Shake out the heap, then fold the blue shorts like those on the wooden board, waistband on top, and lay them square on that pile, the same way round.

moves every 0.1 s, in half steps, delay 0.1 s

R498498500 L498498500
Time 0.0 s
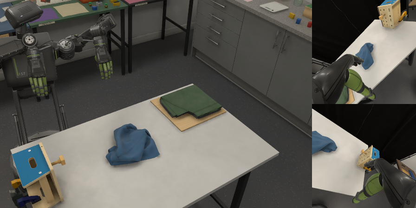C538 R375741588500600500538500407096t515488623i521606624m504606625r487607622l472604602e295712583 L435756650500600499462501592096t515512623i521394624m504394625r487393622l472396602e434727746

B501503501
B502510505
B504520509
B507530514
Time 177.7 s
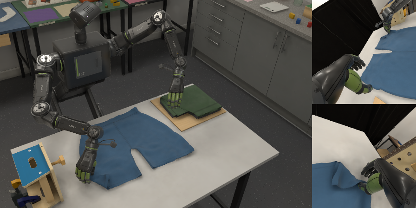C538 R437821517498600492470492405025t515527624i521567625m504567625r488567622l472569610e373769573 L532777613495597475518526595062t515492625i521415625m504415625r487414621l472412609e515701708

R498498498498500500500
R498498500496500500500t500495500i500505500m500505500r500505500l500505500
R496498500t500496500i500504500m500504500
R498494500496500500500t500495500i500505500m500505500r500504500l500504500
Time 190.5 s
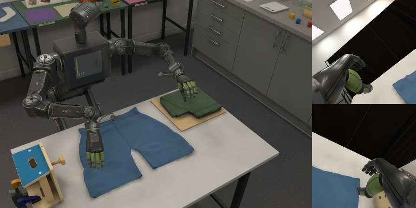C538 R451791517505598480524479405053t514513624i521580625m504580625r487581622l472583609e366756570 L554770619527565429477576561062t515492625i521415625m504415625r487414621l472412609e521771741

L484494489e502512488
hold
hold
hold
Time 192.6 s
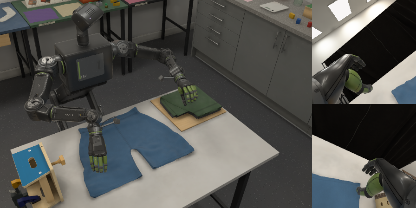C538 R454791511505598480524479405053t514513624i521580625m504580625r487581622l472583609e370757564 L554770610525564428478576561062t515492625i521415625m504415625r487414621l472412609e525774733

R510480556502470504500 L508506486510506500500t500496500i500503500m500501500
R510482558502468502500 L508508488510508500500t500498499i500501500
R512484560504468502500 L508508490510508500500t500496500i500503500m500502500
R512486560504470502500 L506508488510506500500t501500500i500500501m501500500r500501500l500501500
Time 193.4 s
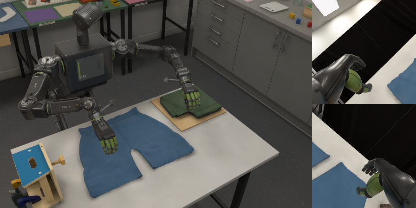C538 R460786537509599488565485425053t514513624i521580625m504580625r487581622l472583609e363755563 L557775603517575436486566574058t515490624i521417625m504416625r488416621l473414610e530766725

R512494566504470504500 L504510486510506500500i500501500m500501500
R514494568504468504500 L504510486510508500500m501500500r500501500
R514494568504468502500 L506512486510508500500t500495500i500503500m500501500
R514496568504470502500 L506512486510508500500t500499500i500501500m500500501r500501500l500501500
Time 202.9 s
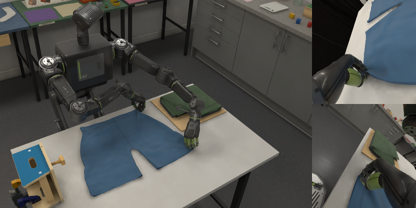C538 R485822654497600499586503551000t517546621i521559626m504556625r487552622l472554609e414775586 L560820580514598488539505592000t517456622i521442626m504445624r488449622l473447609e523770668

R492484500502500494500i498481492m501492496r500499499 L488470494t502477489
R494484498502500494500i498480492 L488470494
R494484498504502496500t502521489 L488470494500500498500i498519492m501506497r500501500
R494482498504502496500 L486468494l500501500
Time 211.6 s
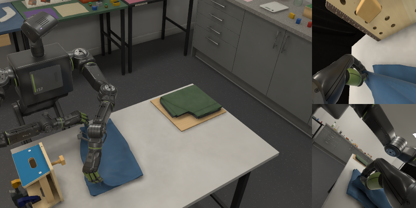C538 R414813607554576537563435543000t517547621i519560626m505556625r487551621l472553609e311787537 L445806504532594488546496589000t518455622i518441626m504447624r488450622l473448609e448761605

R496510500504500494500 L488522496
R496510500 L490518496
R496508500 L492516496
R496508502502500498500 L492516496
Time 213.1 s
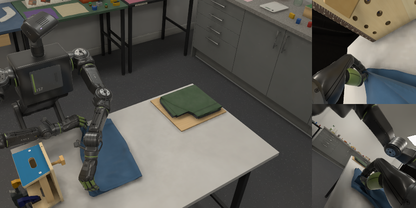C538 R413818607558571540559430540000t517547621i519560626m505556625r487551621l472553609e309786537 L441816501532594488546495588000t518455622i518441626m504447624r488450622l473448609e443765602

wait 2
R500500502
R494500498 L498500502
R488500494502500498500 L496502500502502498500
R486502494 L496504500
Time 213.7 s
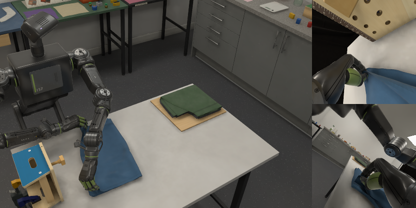C538 R413818606558571540559430540000t517547621i519560626m505556625r487551621l472553609e309786537 L441816501532594488546495589000t518455622i518441626m504447624r488450622l473448609e443765602

R488504492 L496502500e494492494
R490502494500500498500 L496504500e496490494
R492502496 L496502500e494496492
R494500498502500498500 L496502502e496498496
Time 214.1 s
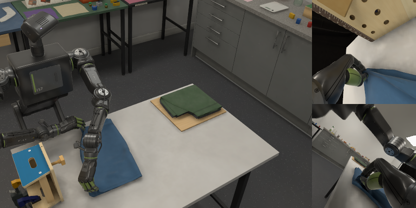C538 R410819605559570540558428539000t517547621i519560626m505556625r487551621l472553609e307783536 L441817501533594489547494588000t518455622i518441626m504447624r488450622l473448609e441764601

R494500500 L498500502500502500500e496496496
R496500500 L500502502e496494494
R498498500500500498500 L498502502
R500498502 L500500504500500500500
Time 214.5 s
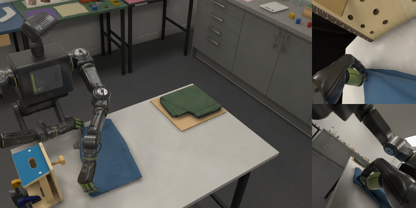C538 R409820604560569541557427539000t517547621i519560626m505556625r487551621l472553609e306783536 L440818500533594489548493588000t518455622i518441626m504447624r488450622l473448609e441763601

R502500504
R504498504 L500500504
R506498506
R508498506 L498500504
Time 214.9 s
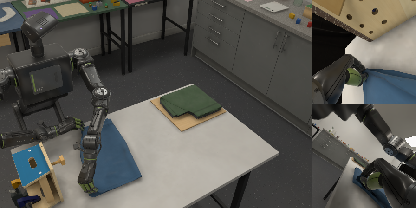C538 R409820604561568541556427539000t517547621i519560626m505556625r487551621l472553609e306783536 L440819500533594489548493587000t518455622i518441626m504447624r488450622l473448609e441763601

R508498508 L500500504
R510498510 L500500504
R510500510
R508498506 L500498504
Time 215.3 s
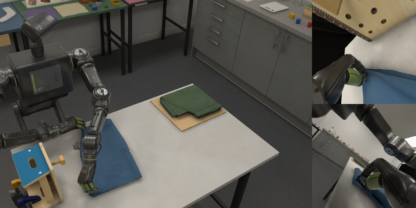C538 R411820605560568541556427539000t517547621i519560626m505556625r487551621l472553609e308785536 L440819501533594489548493588000t518455622i518441626m504447624r488450622l473448609e441764601

L500498504
R500498502
hold
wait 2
R496500500496500506500 L494498496498500504500i502519493
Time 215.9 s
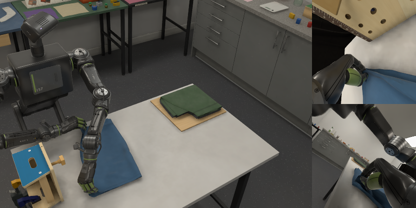C538 R412819606561568541556427539000t517547621i519560626m505556625r487551621l472553609e309785537 L440820501533594489548493588000t518455622i518441626m504447624r488450622l473448609e441764601

R492500496492500512500t501515493i501483494m500494498r500501500l500501500 L490496490494500506500t500483492i502517494m500504498r500499500l500498500
R490498496490500514500t500502499i502491497m500498499r500504500l500505500 L490496488492500506500t498496498i502509497m500499500r499495500l499495500
R490500496490500512500t498489503i502499499m499504501r500508500l500508500 L492496490492500508500t496509502i501500499m500492502r500493500l500493500
R490498496490500512500t498486503i501501499m500505500r500509500l500507500 L492496492492500508500t496512502i501498499m500491501r500493499l500494500
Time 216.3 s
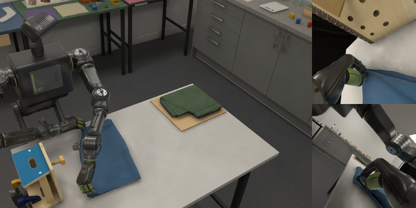C538 R410820605555574538561433542000t517546622i520560626m504556625r487553621l472555609e308784536 L438819499530594486548498588000t519456622i520441626m504448624r488449622l473446609e440764600

R492498496490500514500t497485502i500503499m500507500r500508500l500507500 L492496494492500508500t497513502i501495499m500490501r500492500l500493500
R492498496492500514500t499491501i500504500l500505500 L494496496492500508500i500495500m500495500r500493500l500493500
R492498496492500514500t500495500i500505500m500504500r500504500l500505500 L498496496492500508500t500505501i500495501m500496501r500493500l500493500e504500504
R492498496490500514500i500503500 L498496498492500508500t500502500m500498500r500496500
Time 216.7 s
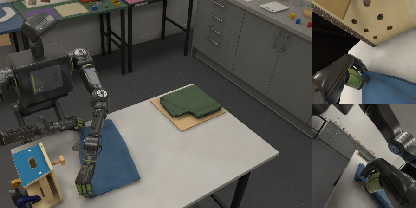C538 R408820603548582533568442546017t515530624i521562625m504562625r487563621l472564609e307781535 L436819496524595481548506588017t515469624i521438625m504437625r488439621l472437609e440766601

R492496498490498512500t500497500i500504500m500504500r500504500l500504500 L498494500492500506500t500503500i500496500m500497500r500496500l500496500
R492498498490498512500t500498500m500503500 L498494500490500508500l500497500
R494498498490500514500t500496500i500504500m500504500r500504500l500504500 L498494502492502508500t500504500i500496500m500496500r500496500l500496500
R494496498490500514500 L500496504492500508500
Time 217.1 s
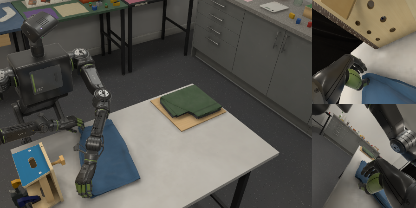C538 R406820601539588527573453550024t515527624i521566625m504567625r487567621l472568609e309777533 L436818495518595475547514587024t515472624i521434625m504434625r488433621l472432609e442767602

R494496498490500512500t500496500i500504500m500504500r500504500l500504500 L500492504492500508500t500504500i500496500m500496500r500496500l500496500
R494492498492504510500 L500490504492500508500
R494484498496506506500t500496500i500504500m500504500r500504500l500504500 L502486506494498508500t500504500i500496500m500496500r500496500l500496500
R492478496498508506500 L504482510494496508500
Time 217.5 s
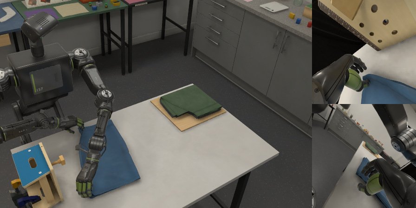C538 R404820600531593520577463552033t515523624i521571625m504571625r487571621l472573609e311775532 L436817495512594469547522586032t514476624i521429625m504430625r488429621l472427609e445769605

R494470496496508506500t500496500i500504500m500504500r500504500l500504500 L506476510494496508500t501504500i500496500m500496500r500496500l500496500
R496468496496508504500 L508472512494496508500
R496468496496508504500t500497500i500503500m500503500r500503500l500503500 L508470514494498508500t500503500m500497500r500497500l500497500
R494470494496512506500m500501500 L509472516494498506500t500502500i500499500
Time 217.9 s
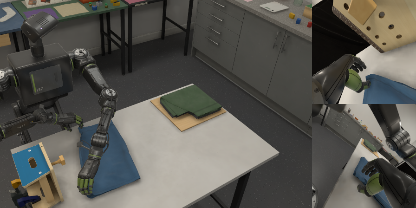C538 R403814599528595517582467548041t515520624i521575625m504575625r487575621l472577609e310774532 L437813497507594465542528586040t515480624i521425625m504425625r487425621l472423609e450769608

R494472494498514506500 L509474518496496504500
R496482496498510504500 L506482512
hold
hold
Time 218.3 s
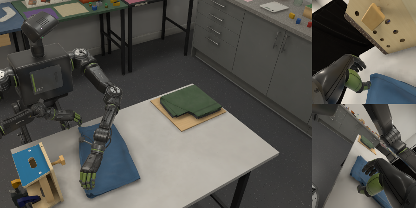C538 R402809597526596513586471541044t514518624i521576625m504576625r487577621l472578609e310772531 L439808499505593463540532586043t515482624i521424625m504424625r487423621l472421609e455768612

hold
hold
R496492496500506502500t501499500m500501500r500501500l500501500 L507490516500496502500t500501500i500499500l500499500
R494486488502514504500t501498500i500501500m500502500l500502500 L513482530500494504500t500502500i500498500m500499500r500499500l500498500
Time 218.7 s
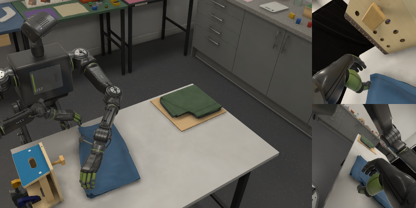C538 R401809597525596512587472541044t514518624i521576625m504576625r487577621l472578609e310772531 L439808499505593463540532586043t515482624i521424625m504424625r487423621l472421609e455768612

R493482482502516504500r500501500 L519478537500492506500
R491480480500516504500t500498500i500502500m500502500r500502500l500502500 L519476541500492506500t500502500i500498500m500498500r500498500l500498500
R491478478500516506500 L521474543502492506500e537482539
R491476476502516506500t500498500i500502500m500501500r500502500l500502500 L523472543502492508500t500502500i500498500m500498500r500498500e535482541
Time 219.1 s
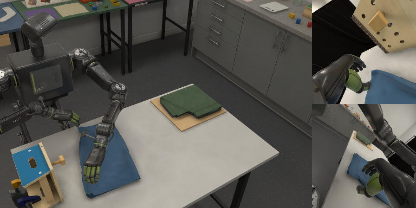C538 R400806593524597510592474531047t515516624i521578625m504578625r487578621l472580609e308771531 L443803506504593463533533588046t515484624i521422625m504422625r487422621l472419609e462767619

R491476476502516504500m500501500 L523472543500492506500
R491478478500516504500t500498500i500502500m500501500r500502500 L519476543500492506500t500502500i500498500m500498500r500498500l500498500
R491482482500518506500m500501500 L517476537502492506500m500499500
R493484484500516504500 L515480530502494506500
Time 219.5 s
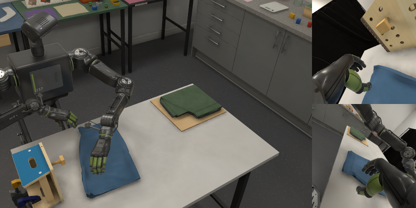C538 R398801587522597509596477518051t515514624i521580625m504579625r487580621l472582609e305767530 L447798516502593464526534590050t515486624i521420625m504420625r487420621l472418609e470764629

R496490490500508502500 L509488518500496504500
hold
hold
L498498500
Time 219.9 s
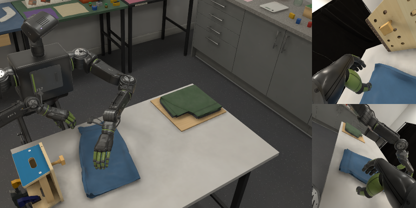C538 R397799585520598508597479511052t515513624i521580625m504580625r487581621l472582609e304766530 L450796520500593464522535591052t515486624i521420625m504420625r487419621l472417609e472764633

hold
hold
B498503500
B493511500
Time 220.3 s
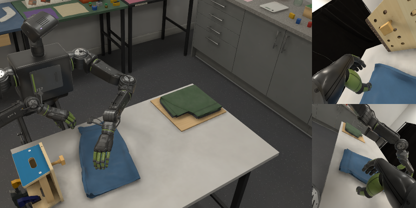C538 R397799585520598508597479511052t515513624i521580625m504580625r487581621l472582609e304766530 L450796519500594465522534591052t515486624i521420625m504420625r487419621l472417609e472764632

L500496504500500500500 B485523500
B478534500
B472542500
B469547500
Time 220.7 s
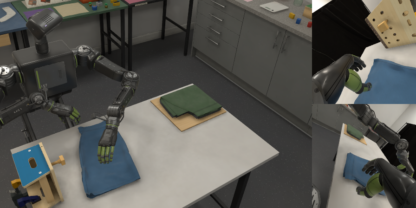C538 R402799597520598508597479511052t515513624i521580625m504580625r487581621l472582609e309766540 L455796532501594465522534591052t515486624i521420625m504420625r487419621l472417609e477763643

R498498502500502500500 B468550500
B468549501
R500500498 B471544501
B476537500
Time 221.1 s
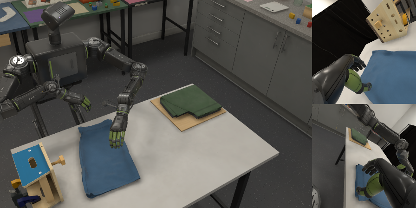C538 R412799622520598507597479511052t515513624i521580625m504580625r487581621l472582609e318766564 L465795556500594465522534591052t515486624i521420625m504420625r487419621l472417609e486764666

B482529500
B489517500
hold
hold
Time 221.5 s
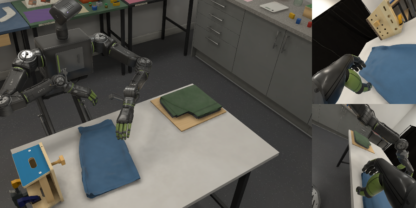C538 R417799634520598507597479511052t515513624i521580625m504580625r487581621l472582609e324766578 L470795569500593464522535591052t515486624i521420625m504420625r487419621l472417609e492764680

hold
hold
hold
hold
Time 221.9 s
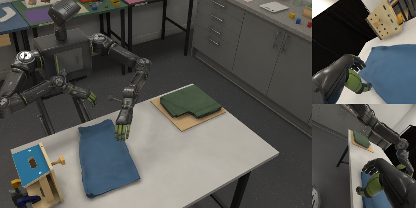C538 R416799632520598508597479511052t515513624i521580625m504580625r487581621l472582609e324766578 L469796567500594465522534591052t515486624i521420625m504420625r487419621l472417609e492764680

hold
hold
R500500486502508500500i500499500r500499500 L495500526502496502500i500501500l501501500
R501502472504516502500t500502500 L494502552504490506500t500498500r500501500
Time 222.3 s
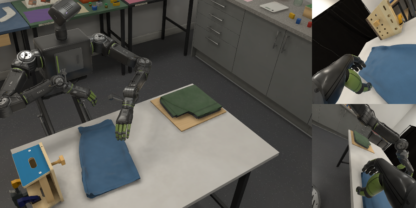C538 R417799632520598508597479510052t515513624i521580625m504580625r487581621l472582609e324766578 L469796568500594465522534591052t515486624i521420625m504420625r487419621l472417609e492764680

R501504468504520502500t500501500 L494502560504488508500t500499500m500501500l500501500
R501504468502520502500t500501500l500499500 L492502558506490508500t500499500l500501500
R501506468504518502500m500499500 L492504554506490508500
R499506468504518502500m500500501r500499500 L490506552506488508500t500499500i500501500r500501500
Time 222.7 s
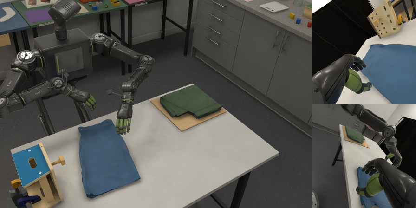C538 R417800625520598508598481495051t515514624i521580625m504580625r487580621l472582609e321767578 L468796581498595468512532594050t515486624i521420625m504421625r487420621l472418609e496765690

R499506472504520502500t500505500i499497500m500499500 L488506552506488506500m500501500
R499506474504520502500t500501500i499500500r500499500l500499500 L488506550506490506500r500501500l500501500
R499506476502518502500t500504500i500498500m500498499 L487508546506490508500i500501500
R497506478502518502500t500499500m500499500r500499500 L485506542504488508500t500499500r500501500l500501500
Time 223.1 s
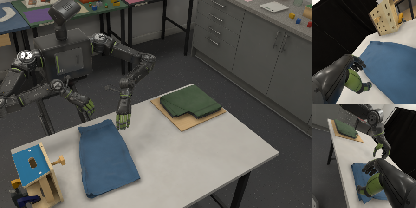C538 R417802619520598508597482482047t515517624i521578625m504579625r487580621l472581609e319768579 L466798591497596472503528596049t515485624i521421625m504421625r487421621l473419609e498766698

R497508480504518502500i500499500m500499500 L481508541506488506500t500494500i500503500m500501500
R495508482504520502500 L479508539506490506500t500499500i500501500e503500516
R494508486502520500500 L479508537504492506500t500501500e503500518
R494508488500518500500 L477508535504494504500e503502516
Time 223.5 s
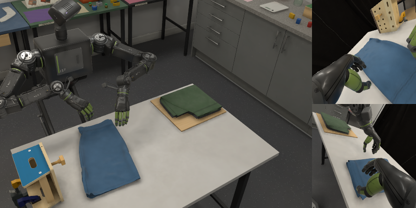C538 R417804614519598508593484467047t515516624i521577625m504578625r487579621l472581609e318770580 L462800600494597475493525597044t515482624i521423625m504422625r487422621l472419609e499768704

R496508486500518500500 L475510533504494504500
R496510488502520498500 L477510533502492504500
R494510488502520498500 L477512531502492504500
R494510488500518500500 L477512531502494504500
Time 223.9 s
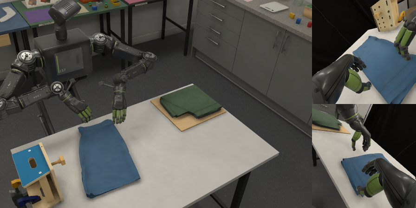C538 R416807611521598506586484452047t515516624i521577625m504578625r487579621l472581609e318772581 L457803608492597477486522597046t515484624i521423625m504422625r487422621l472419609e499769707

R496512490500518500500 L477514531504494504500
R496512492500520500500 L477514529504494504500
R496512492500520500500e508510500 L477516527502494504500
R494514492500518500500 L477516527502492502500
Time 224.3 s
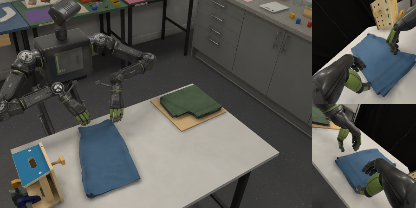C538 R415809608522597503578484440047t515516624i521577625m504578625r487579621l472581609e319776582 L452807614490597478481520596046t515484624i521423625m504422625r487422621l472419609e498772710

R494514492502518500500 L475516527504492502500
R494514494502520498500 L475516523504494504500
R494514496500520498500 L475516521502494504500
R494514498500518500500 L477516521502494504500
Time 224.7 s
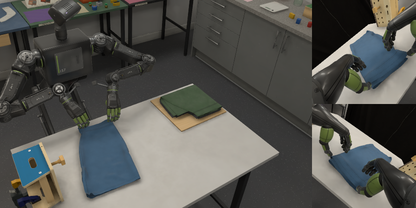C538 R414813606523597501569484429047t515516624i521577625m504578625r487579621l472581609e320779583 L447811619489597480475517595046t515484624i521423625m504422625r487422621l472419609e497776710

R496508498500510500500 L486510512
R500500500500504500500 L494502504
hold
hold
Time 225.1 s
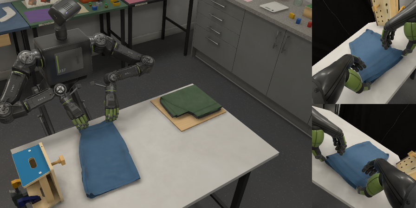C538 R414814606523597500563484424047t515516624i521577625m504578625r487579621l472581609e321781583 L444813621488597480473516595046t515484624i521423625m504422625r487422621l472419609e496778711

R498498502
hold
hold
R496498500 L498498500
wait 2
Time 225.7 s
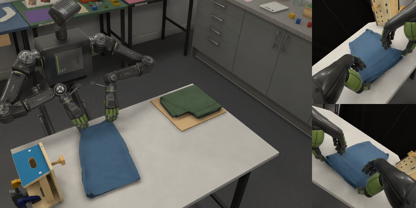C538 R413814606523597499564484424047t515516624i521577625m504578625r487579621l472581609e321781583 L444813621488597480473516595046t515484624i521423625m504422625r487422621l472419609e496778710

hold
R500504502 L498504502
R500510504 L498510500
R498514504 L496512500
R498514504 L496514500
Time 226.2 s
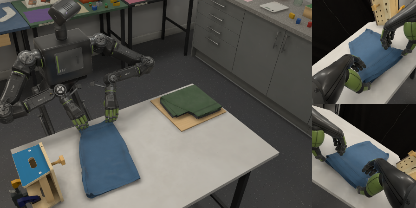C538 R413816606523597499564484424047t515516624i521577625m504578625r487579621l472581609e321782584 L444815621487597481473516595046t515484624i521423625m504422625r487422621l472419609e496779711

R500514504 L496516502
R500516504 L498518502
R498516504 L498516500e498502500
R498516504 L498514500
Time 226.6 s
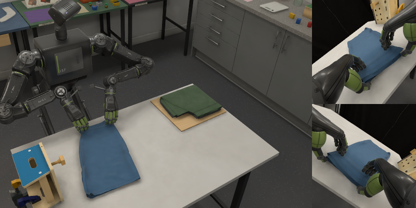C538 R413819607523597499564484424047t515516624i521577625m504578625r487579621l472581609e321784585 L444818621488597481473516595046t515484624i521423625m504422625r487422621l472419609e495781711

R500514504 L498512500
R500510504 L498512500
R500504502 L498506500
hold
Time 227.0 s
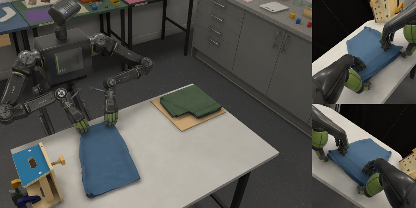C538 R413823607523597499564484424047t515516624i521577625m504578625r487579621l472581609e320786586 L443821620488597480473516595047t515484624i521423625m504422625r487422621l472419609e495782711

hold
Rr500499501
hold
hold
R500498498 Lt501500500
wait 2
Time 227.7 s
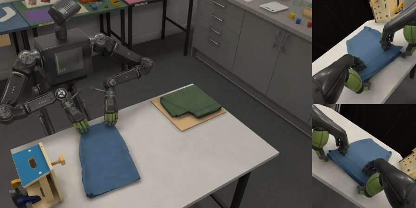C538 R414823607523597499564484424047t515516624i521577625m504578625r487579622l472581609e320786586 L443821621488597481473515595047t515484624i521423625m504422625r487422621l472419609e495782711

Rr501499499
hold
Rt500503500i500499500r500494500l500494500 Lt501497500i500502500m500501500r500506500l500507500
R500502502t500510499i500495500m500498500 Lt501490499i500505499m500503499
R498502502502500502500t500502500i500499500m500499500 L498506502502500500500t502482497i500509499m500505499r500505500l500505500
Rt501510498i500494499m500496499r500497500l500497500 L498506504t502473493i499514497m500508498r500503500l500502500
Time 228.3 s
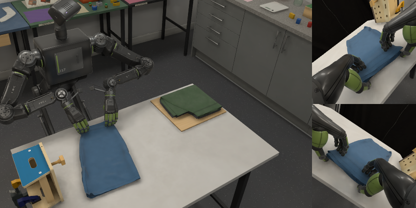C538 R414823607523597500564485424040t515522624i521575625m504577625r488574622l472575609e320786586 L443821621488597481473515595039t515479624i521426625m504424625r487427621l472426609e495782711

R498500502t500501500i500496500m500496500 Lt502477494i499513498m500508499r500504500l500503500
R496500504502500500500m500496500 L498502506502498502500t501483494i500512497m500510498r500506500l500505500
R496500506502500502500t499500501i500497501m500496501r500497500l501497500 L498502508t501490497i500509498m500509499r500506500l500506500
Rm500495500 L498502508504500500500t500496500i500507499r500507500l500506500
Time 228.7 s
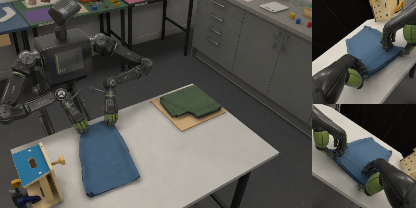C538 R413823608522597501564486424034t515524624i521571625m504574625r488571622l472573609e320786586 L443822621487597482472514595005t517455618i521439623m504432623r488431621l472430609e495782711

R498500504t500503500i500496500m500495500r500496500l500496500 Lt500498500m500505500r500506500l500505500
R496500504502500502500t500503500m500494500 L498504506t499499501m500505500r500506500l500505500
Rt500504500i500495500r500495500l500496500 L498504508t499497500m500505500r500505500
R496502502t500504500m500494499 L498506510t499498500r500505500l500503500
